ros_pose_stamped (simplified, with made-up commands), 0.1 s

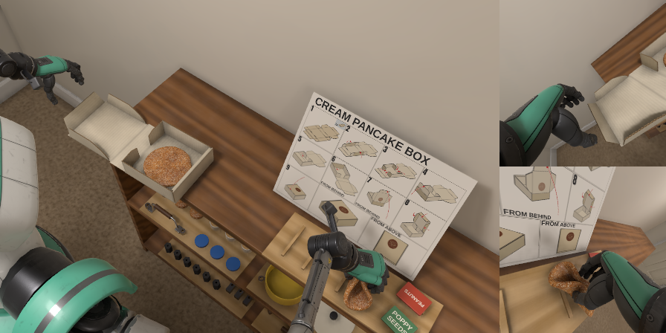R 547 -492 811, 0 0 -100, 64 -77 0, 31, tips 15 21 124, 21 66 125, 4 69 125, -12 64 122, -28 66 110. L 478 420 899, 8 -1 -100, -100 3 -8, 74, tips 15 -2 125, 21 -91 125, 4 -91 125, -13 -92 122, -28 -94 108. Base. Camera 13 -578 1948, 45 35 -82, 61 -79 0
right_pose: {position: {x: 0.5473, y: -0.4923, z: 0.8108}, orientation: {x: 0.941, y: 0.340, z: -0.001, w: 0.002}}
right_gripper: {position: 0.0312}
right_thumb: {thumb_x: 0.0152, thumb_y: 0.0214, thumb_z: 0.1243}
right_index: {index_x: 0.0208, index_y: 0.0659, index_z: 0.1248}
right_middle: {middle_x: 0.0045, middle_y: 0.0693, middle_z: 0.1251}
right_ring: {ring_x: -0.0122, ring_y: 0.0640, ring_z: 0.1216}
right_little: {little_x: -0.0278, little_y: 0.0662, little_z: 0.1096}
left_pose: {position: {x: 0.4775, y: 0.4200, z: 0.8985}, orientation: {x: -0.697, y: 0.716, z: -0.030, w: 0.025}}
left_gripper: {position: 0.0738}
left_thumb: {thumb_x: 0.0149, thumb_y: -0.0024, thumb_z: 0.1247}
left_index: {index_x: 0.0211, index_y: -0.0913, index_z: 0.1252}
left_middle: {middle_x: 0.0041, middle_y: -0.0912, middle_z: 0.1249}
left_ring: {ring_x: -0.0126, ring_y: -0.0921, ring_z: 0.1216}
left_little: {little_x: -0.0280, little_y: -0.0935, little_z: 0.1076}
base: {forward: 0.0000, left: 0.0000, turn_left: 0.000}

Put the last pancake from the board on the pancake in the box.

right_pose: {position: {x: 0.5473, y: -0.4924, z: 0.8105}, orientation: {x: 0.941, y: 0.340, z: -0.001, w: 0.001}}
right_gripper: {position: 0.0289}
right_thumb: {thumb_x: 0.0155, thumb_y: 0.0226, thumb_z: 0.1238}
right_index: {index_x: 0.0208, index_y: 0.0638, index_z: 0.1248}
right_middle: {middle_x: 0.0045, middle_y: 0.0675, middle_z: 0.1250}
right_ring: {ring_x: -0.0122, ring_y: 0.0615, ring_z: 0.1216}
right_little: {little_x: -0.0278, little_y: 0.0636, little_z: 0.1087}
left_pose: {position: {x: 0.4776, y: 0.4201, z: 0.8984}, orientation: {x: -0.697, y: 0.716, z: -0.030, w: 0.025}}
left_gripper: {position: 0.0741}
left_thumb: {thumb_x: 0.0147, thumb_y: -0.0029, thumb_z: 0.1247}
left_index: {index_x: 0.0211, index_y: -0.0914, index_z: 0.1252}
left_middle: {middle_x: 0.0041, middle_y: -0.0913, middle_z: 0.1249}
left_ring: {ring_x: -0.0126, ring_y: -0.0923, ring_z: 0.1216}
left_little: {little_x: -0.0279, little_y: -0.0937, little_z: 0.1080}
